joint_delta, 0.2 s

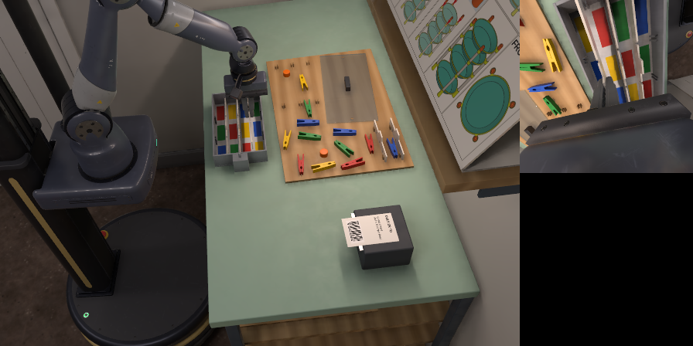R joints -17 33 97 -3 51 -74, 453 110 911, 0 -4 -100, -100 -5 0, 2. Torso joints 494. Base. Camera 543 -936 1922, -5 63 -77, 100 -2 -8

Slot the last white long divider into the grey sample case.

R509502505519488479498 B500500500
